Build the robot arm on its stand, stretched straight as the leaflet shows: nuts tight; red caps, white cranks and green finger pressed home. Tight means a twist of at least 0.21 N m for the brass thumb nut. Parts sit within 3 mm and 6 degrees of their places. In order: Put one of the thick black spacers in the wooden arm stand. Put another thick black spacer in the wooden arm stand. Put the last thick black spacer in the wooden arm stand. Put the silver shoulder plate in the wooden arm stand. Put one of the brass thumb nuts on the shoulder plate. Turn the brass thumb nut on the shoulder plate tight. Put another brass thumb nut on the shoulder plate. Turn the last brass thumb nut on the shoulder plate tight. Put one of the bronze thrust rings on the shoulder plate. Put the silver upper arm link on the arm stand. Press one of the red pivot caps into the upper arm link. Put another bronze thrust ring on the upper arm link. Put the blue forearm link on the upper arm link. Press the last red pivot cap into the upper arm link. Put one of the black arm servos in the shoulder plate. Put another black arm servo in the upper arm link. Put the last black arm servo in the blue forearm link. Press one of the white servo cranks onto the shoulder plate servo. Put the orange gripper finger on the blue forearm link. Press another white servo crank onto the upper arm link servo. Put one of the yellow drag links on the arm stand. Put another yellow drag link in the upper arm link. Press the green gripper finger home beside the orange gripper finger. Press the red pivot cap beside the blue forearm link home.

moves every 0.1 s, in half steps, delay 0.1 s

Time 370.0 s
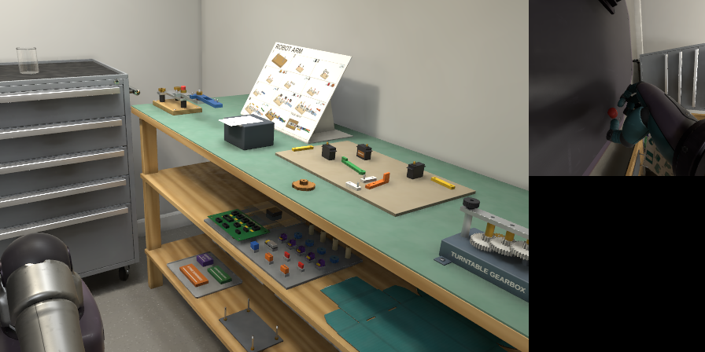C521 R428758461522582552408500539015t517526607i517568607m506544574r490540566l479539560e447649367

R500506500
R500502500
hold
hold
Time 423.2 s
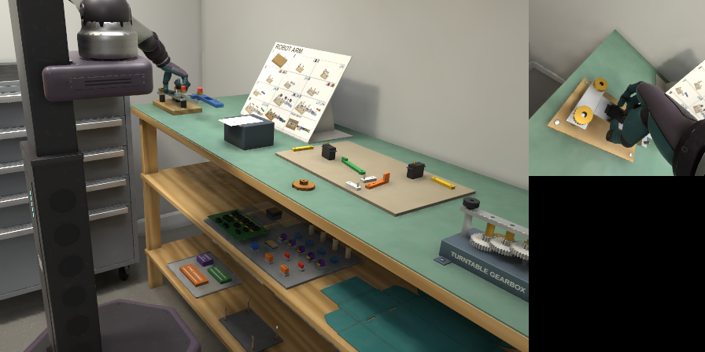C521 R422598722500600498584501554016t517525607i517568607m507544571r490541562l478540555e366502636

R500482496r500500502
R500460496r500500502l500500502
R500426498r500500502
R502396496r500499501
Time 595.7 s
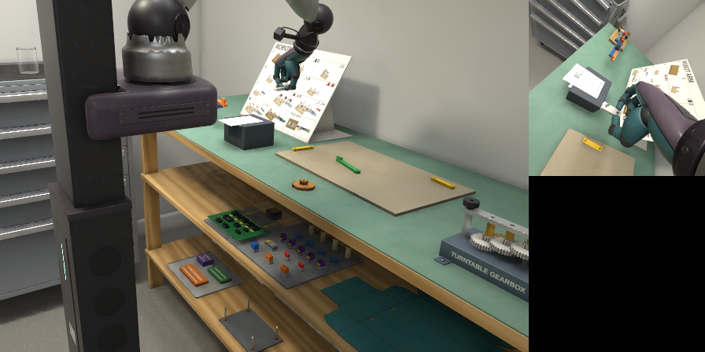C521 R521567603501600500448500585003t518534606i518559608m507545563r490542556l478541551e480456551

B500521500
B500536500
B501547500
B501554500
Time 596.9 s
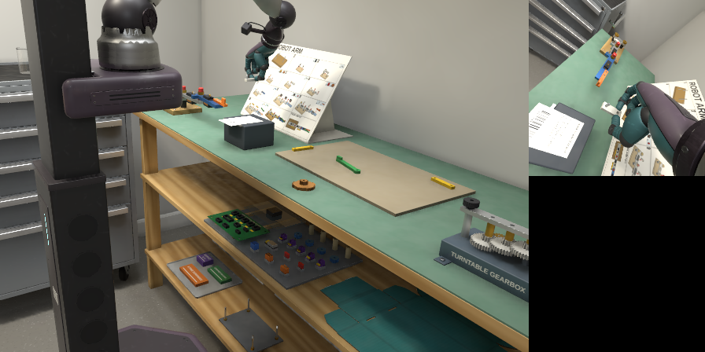C521 R499567635501600500448500585003t518534606i518559608m507545563r490542556l478541551e459456583

hold
hold
hold
hold
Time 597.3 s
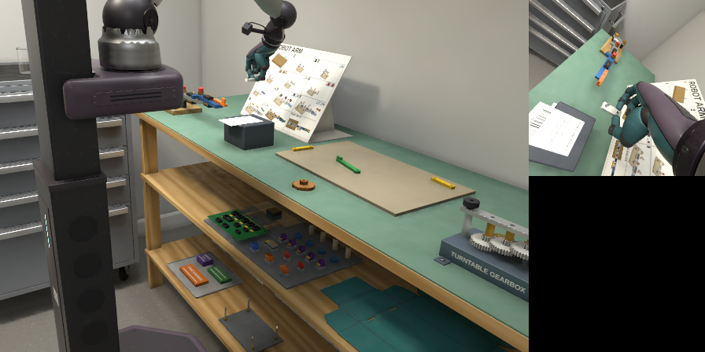C521 R499567635501600500448500585003t518534606i518559608m507545563r490542556l478541551e459456583

R478498521
R453498546502498502500
R424498575502496502500
R410498591502496502500e457510527
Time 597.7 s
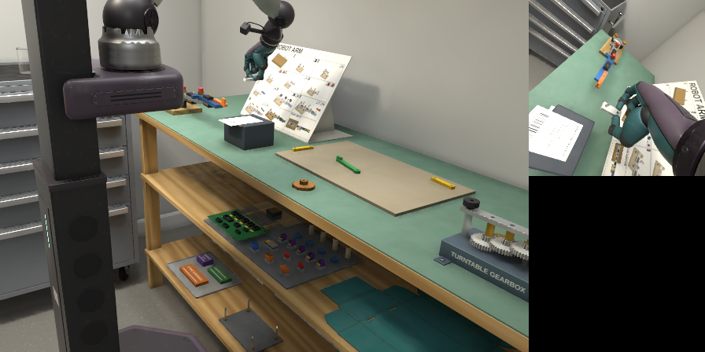C521 R496567638500600500447500585003t518534606i518559608m507545563r490542556l478541551e458456584

R403498600502496502500t500503499i501494497r499501500e451514532
R399498603502496502500e451518532
R399498603504496502500e453520532
R399498603504496502500e456524533
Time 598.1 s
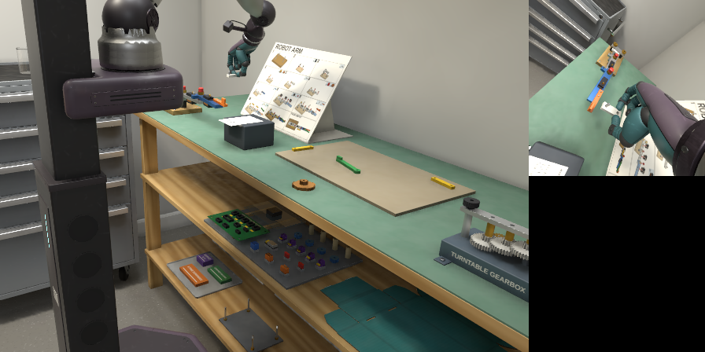C521 R481567654499600501445499584003t518534606i518559608m507545563r490543556l478541551e451458588

R398496605504496502500e456528535
R398498605504496502500e456534535
R398498605504496502500e456540537
R397500603504496502500e456546539
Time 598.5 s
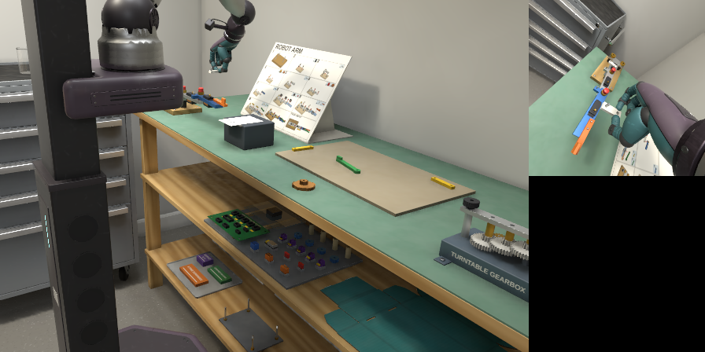C521 R465567671498600502443497582003t518533606i518558608m507545563r489543556l478541551e443462594

R399506603504496502500e459554541
R403522596504496502500e463564545
R423556578502496502500e477576547
R444588553502498504500e495584547
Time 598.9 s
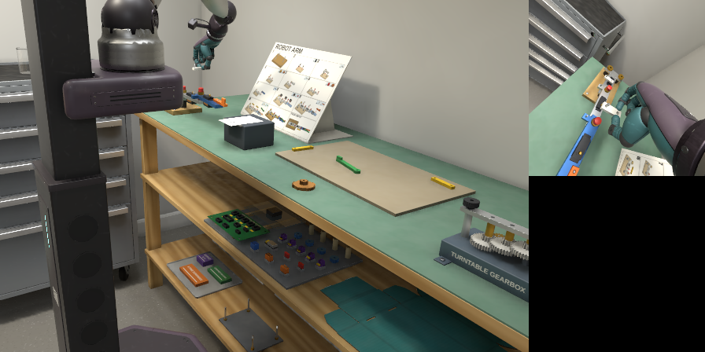C521 R449569688497600504441495581003t518533606i518558608m507545563r489543556l478541551e436470600

R471602528504498504500e506578538
R489594509e513566529
R498562500e512542517
R500532496
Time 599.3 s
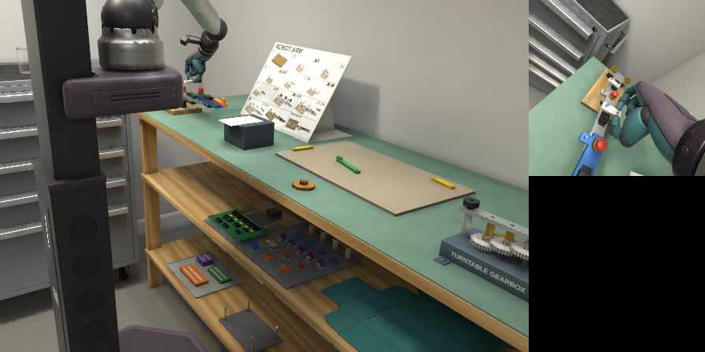C521 R442583696496600505440494580003t518533606i518558608m507545563r489543556l478541551e436482606

hold
hold
hold
hold
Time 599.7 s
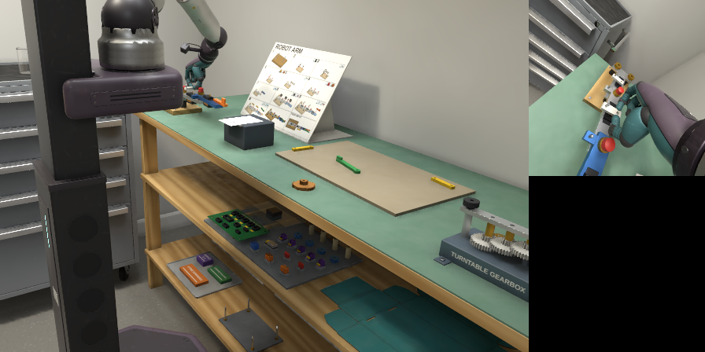C521 R442588696495600506440493580003t518533606i518558608m507545563r489543556l478541551e437485607

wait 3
R500498496
hold
hold
R500502496
R498506496498502500500
R498508496
R498506498
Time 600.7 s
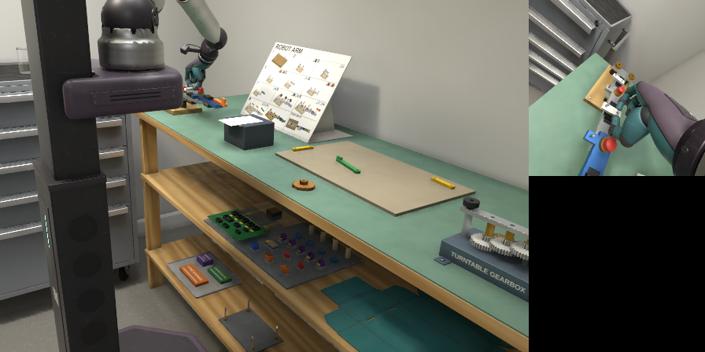C521 R442588695495600505441493580003t518533606i518558608m507545563r489543556l478541551e437485607

hold
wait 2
R500500496500498500500
R500504496
R500506498
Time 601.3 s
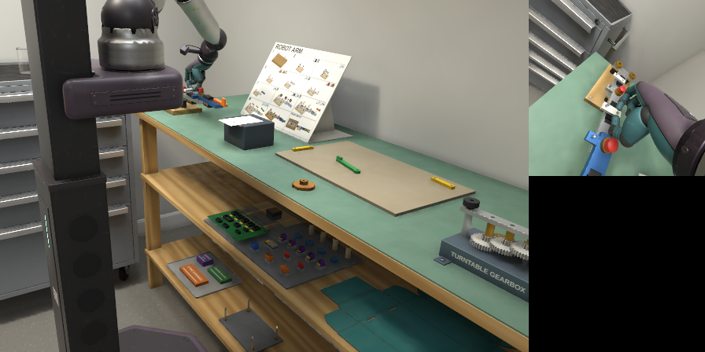C521 R442589696495600505441494580003t518533606i518558608m507545563r489543556l478541551e437486608

R500508498
R500508496
R500506496
hold
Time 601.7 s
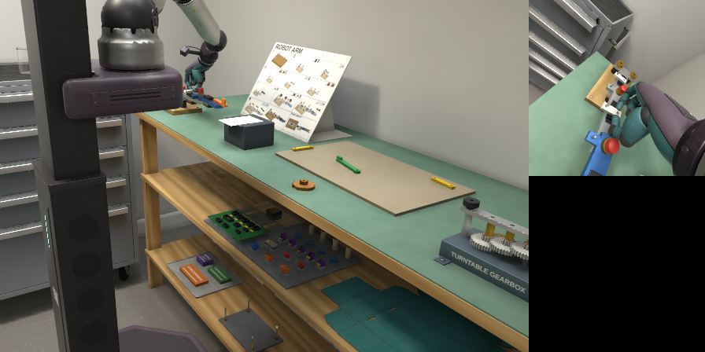C521 R442590696495600504440494580003t518533606i518558608m507545563r489543556l478541551e437487608

hold
hold
hold
R502504496
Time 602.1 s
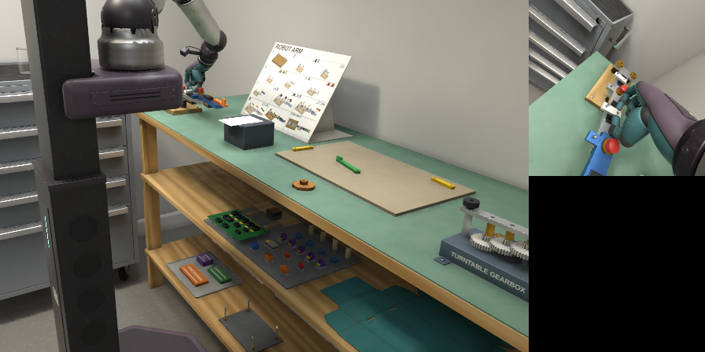C521 R442590696496600504440494580003t518534606i518558608m507545563r489543556l478541551e437487608

hold
hold
R500504498
R500504496
hold
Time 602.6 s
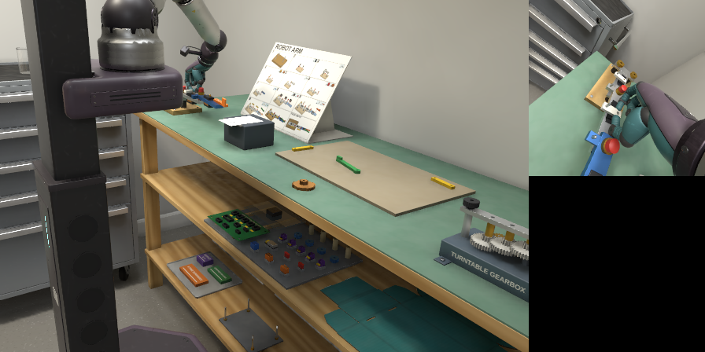C521 R442590696496600504440494580003t518533606i518558608m507545563r489543556l478541551e437487608

R497504494
R499504492
hold
R503502494
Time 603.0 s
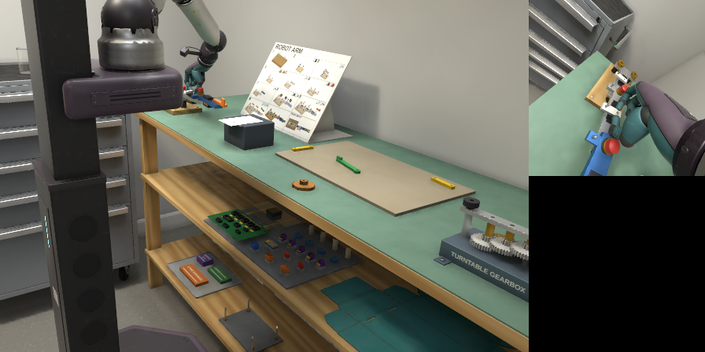C521 R441591696496600504440494580003t518533606i518558608m507545563r489543556l478541551e437487608

hold
R504502496
hold
hold
hold
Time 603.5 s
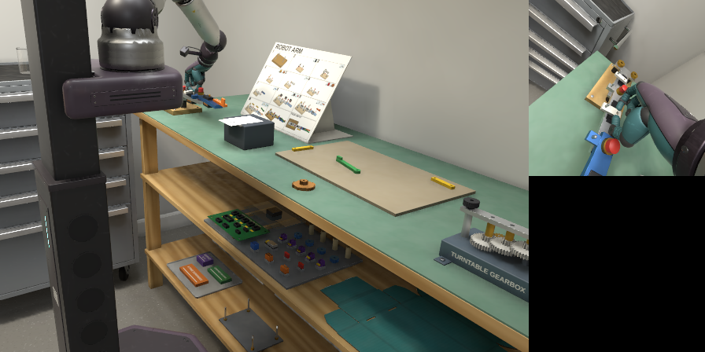C521 R441591696496600504440494580003t518533606i518558608m507545563r489543556l478541551e437487608

Rt500501500i501497499
Rt499500500i500499500
Rt500498500i500502500
Rt500496501i499503500
hold
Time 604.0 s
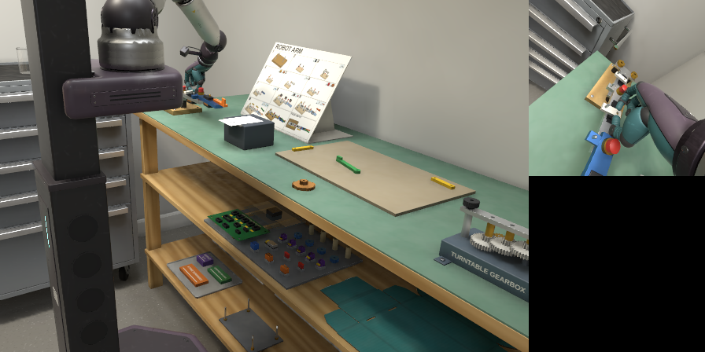C521 R441591696496600504440494580003t517533606i518559608m507545563r489543556l478541551e437487608

Rt501497500
R501500494t500497500
R501496494
R501490494t500496500
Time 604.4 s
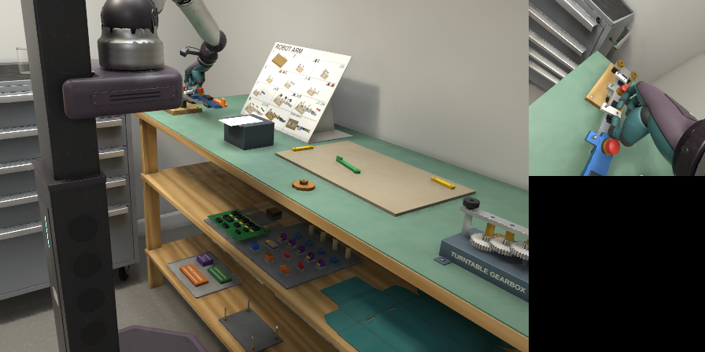C521 R441591696496600504440494580006t518532606i518562608m507545563r489543556l478541551e437487608

R504482496
R504480496t500496501
R504484496t500496501
hold
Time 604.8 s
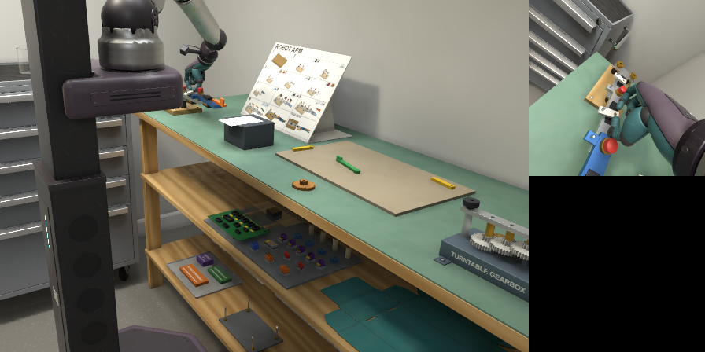C521 R441589696496600504440494580007t518531605i518562608m507545563r489543556l478541551e437486608

Rt500496501
hold
hold
R501496494495500495500t500502501i501495500m500499512r501497510l501498508
R501496494491500491500
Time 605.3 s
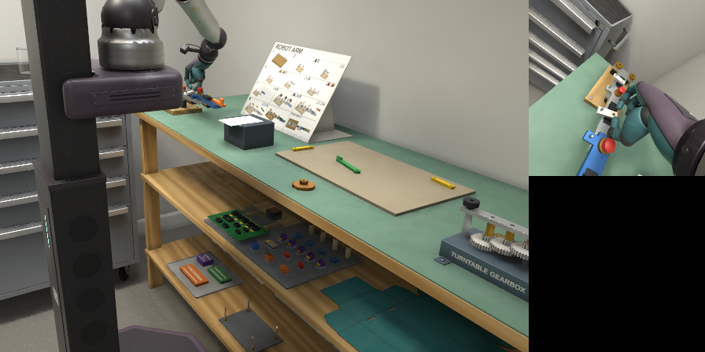C521 R441588696495600504440494580008t518530606i518561608m507545563r489543556l478541551e437486608

R499498494493500491500t500503501
R500500496495500495500t500503500
R500502496t500504500l500500501
R500504498t500504500
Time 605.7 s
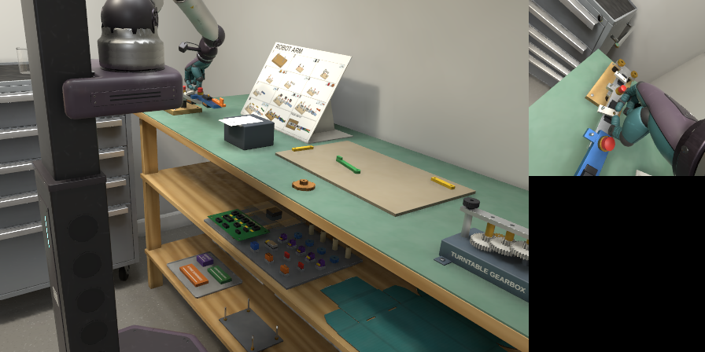C521 R442588695500600500440500580001t518534607i519557608m507544574r490540566l479539559e435486608

R498506498t500499499i500499499
R498508498t500501498i500497498m500500499r500500499l500500499
Rt500502500i500499500m499500500r499500500l500499500
R500504496t500502499i500498499m500500499r500500499l500500499
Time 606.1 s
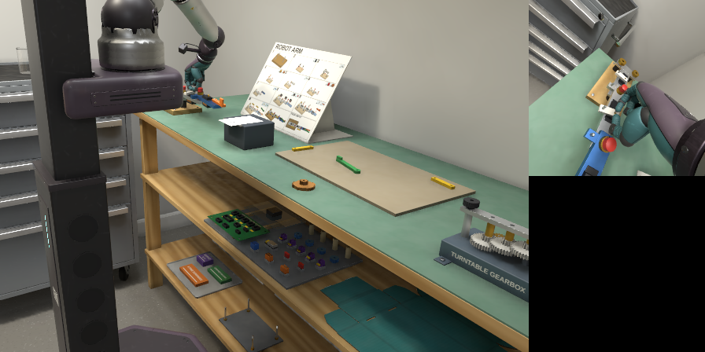C521 R442590695500600500440500580000t518535606i519555607m507544574r490540566l479539559e434487608

Rt501505498i501496499m500500497r500500497l500500498
Rt501507496i501494497l501500497
Rm500500497r500500497l501501497
Rt501507497i501496499m500500497r500500497
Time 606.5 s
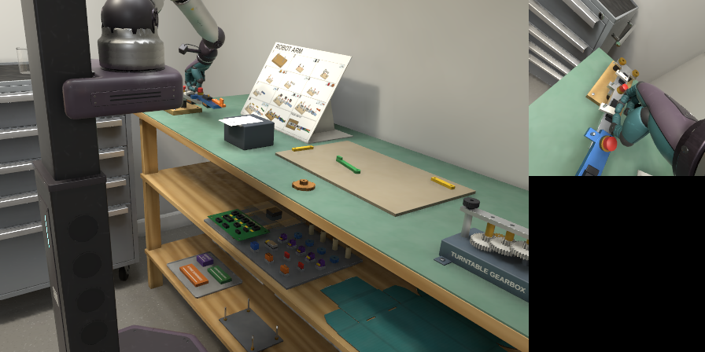C521 R442590695500600500440500580000t518537605i520551605m507544571r490540563l479539557e435487608

Rt500505498i500499501m500500497r500500497l501501498
Rt500504499m500500497r500500497l500500498
Rt500502499i499501501m500500497r500500497l500500498
Ri499502502m500500497r500501498
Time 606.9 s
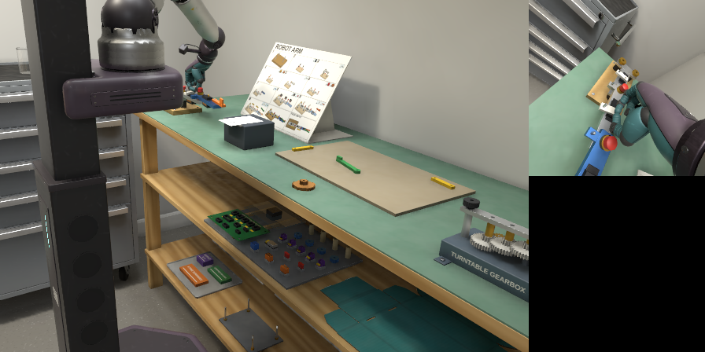C521 R442590695500600500440500580000t518538606i520550605m507544567r490540560l479540554e435487608

R498500498500502500500t500501500i499503502m500501499l500501499
R498500498500508500500i499502502m500500501r499501501l500500501
R498500498500514500500m500500503r499501503l500500502
R498500498500518500500i499503503m500499504r500500503l500499503
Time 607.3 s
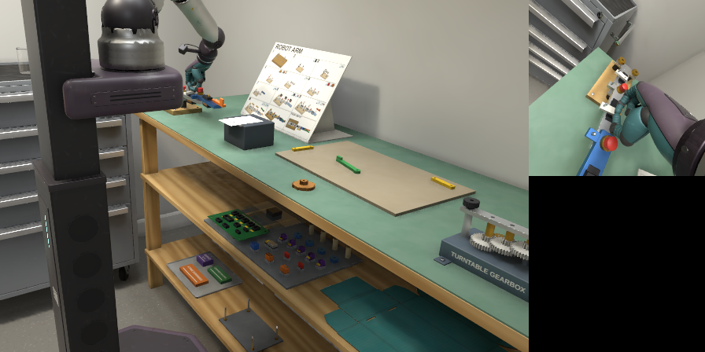C521 R442590695500600500442500581000t518537606i520550605m507544566r490541559l479540554e435487608

R498500496500518500500r500500503
R498500496500514500500m500500503l501499502
Rr500500502
Ri499506502
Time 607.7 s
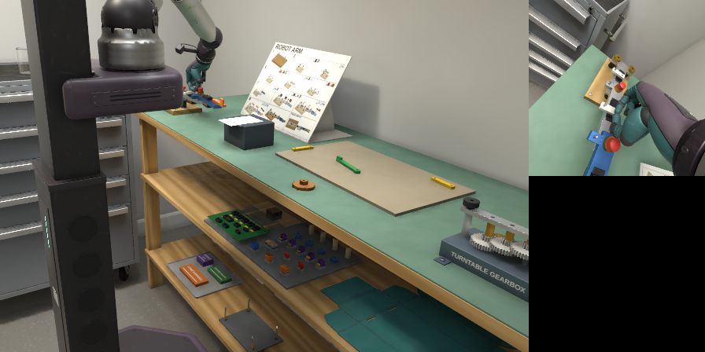C521 R442590695500600500449500586000t518537606i520550605m507543570r490541562l479539557e433485608

Rt500501500m499500502l500500501
Ri499502502r500500501
hold
hold
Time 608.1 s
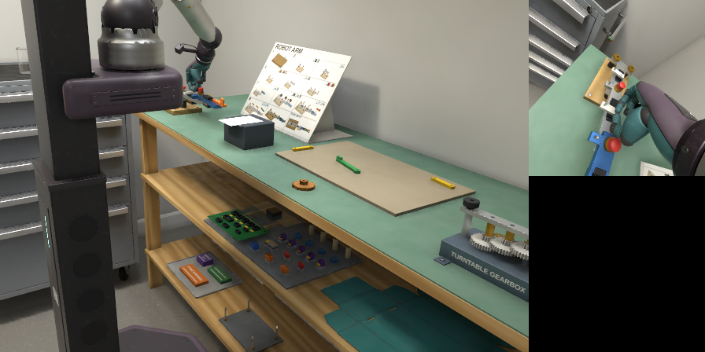C521 R442590695500600500450500587000t517537606i519552606m506543572r490541564l479539558e433485608

R498502498500494498500
R498502498500488498500
R498502498500482500500e503520508
R498502498500478500500
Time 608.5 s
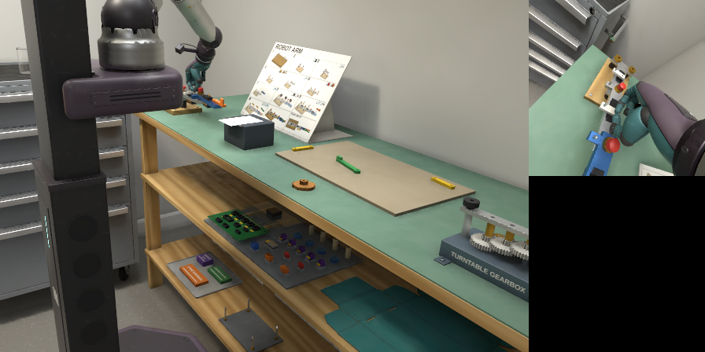C521 R442590695500600500447500585000t517537607i519552606m506543572r490541564l479539558e433485608

R498502496500482500500
hold
hold
hold
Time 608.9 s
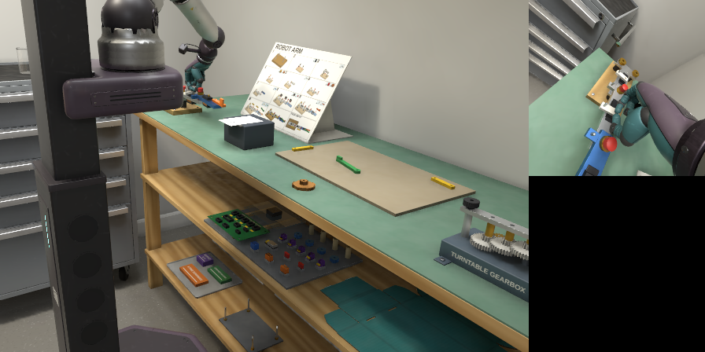C521 R442590695500600500440500580000t517537607i519552606m506543572r490541564l479539558e434487608

hold
R500506498
R500510498
R498516498
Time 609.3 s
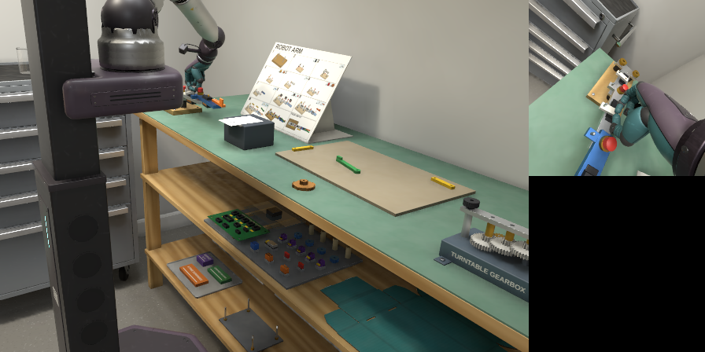C521 R442590695500600500439500579000t517536607i519551606m506543572r490541564l479539558e434487608

R498520496
R498522496
R498522496
hold
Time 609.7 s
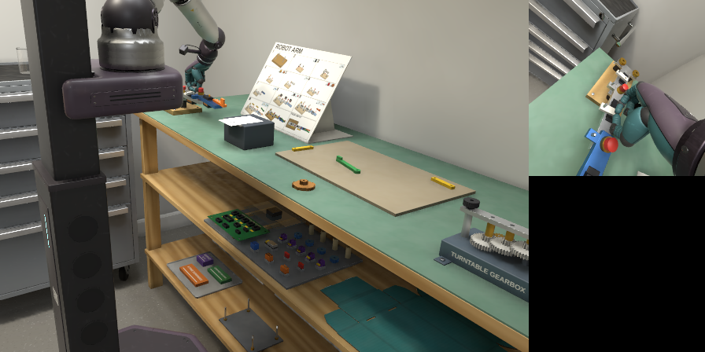C521 R442590695500600501439499580000t517536606i520551605m506543572r490541564l479539558e434488609

hold
R497514494t501504500i500501503
R497508494t501505499i500500502m500501498r500500498l500500499
R497502494m500500497r500500497l501501498
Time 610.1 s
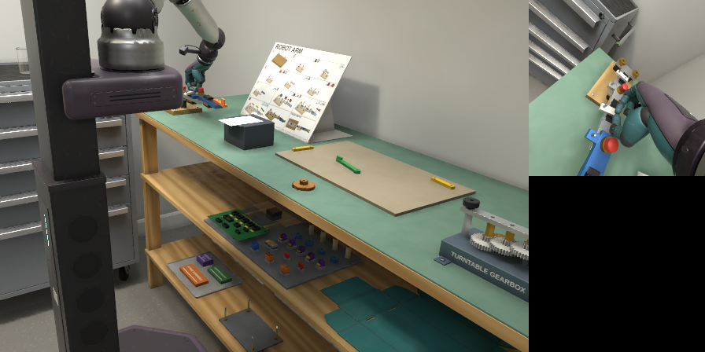C521 R442590696500600501439499580000t517536606i520551604m506543572r490541564l479539558e435488609

R497496494
R497488494t501504499m500500497r500501498l500501498
R497482494i499501502m500500499
R498482496i499502502r499500500
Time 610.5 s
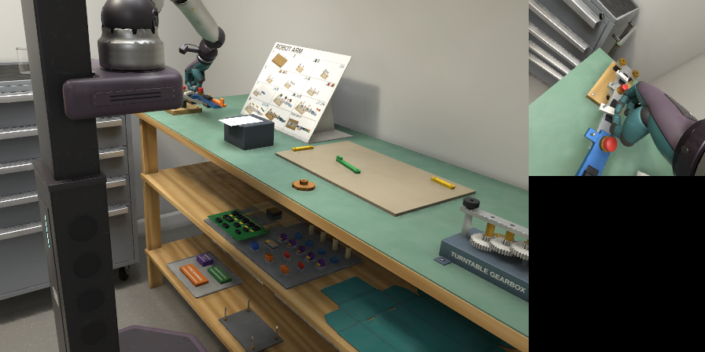C521 R442590695500600500439500579000t517537606i520550606m506544568r490541561l479540555e434487608

Rt500502499m500500502r500500501l501499501
Rr500499502l501499502
Rt500500501i499504501m500500505r500499505l500499504
Rt500499501m500499503
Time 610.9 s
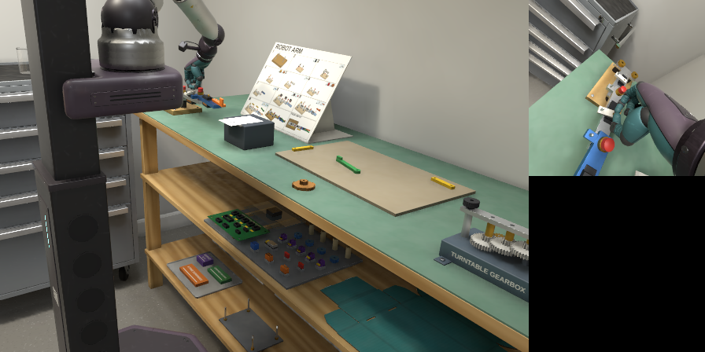C521 R442588695500600500439500579000t517538606i519552607m506543570r490541562l479539557e434486608

Rm500500502r500500502l500500502
R500500498m500501502r500500501
R500506498
R500510500m500500501
R502512498
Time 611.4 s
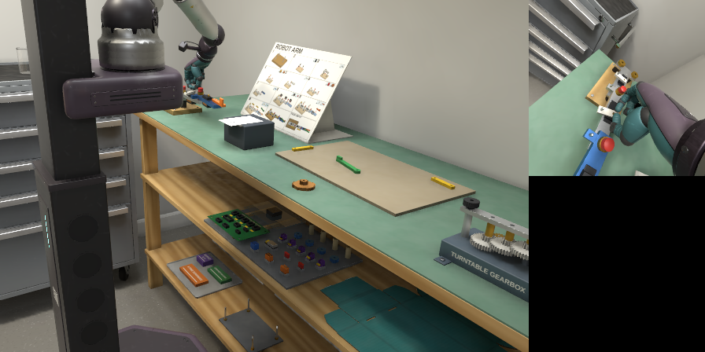C521 R442588695500600500439500579000t517538607i518556608m506544574r490540566l478539559e434486608

R500510498
hold
hold
Ri500501500
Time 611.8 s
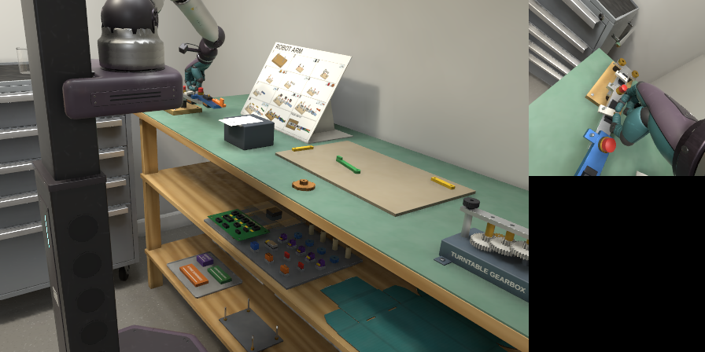C521 R442589696500600500439500580000t517537607i519556608m506543574r490540566l478539559e434487608

hold
Rt501501500i500501501
hold
hold
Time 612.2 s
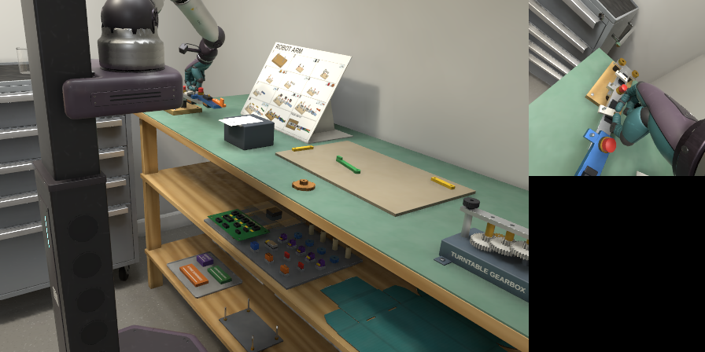C521 R442590696500600500439500580000t517538606i519556607m506543574r490540566l478539559e435487608

R500504496500506500500
R499504494500514500500
R499502494500520500500
R499502494500522500500i499502502
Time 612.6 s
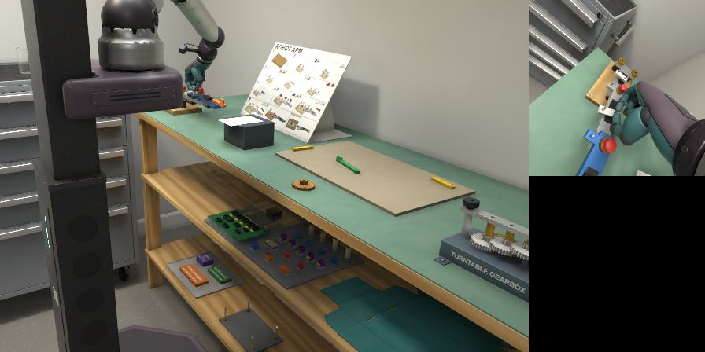C521 R442590696500600500442500581000t518538606i519556607m506543574r490540566l479539559e434487608

R499502494500522500500t500499500
R499504494500522500500
Ri499502502
R500504496t500499501
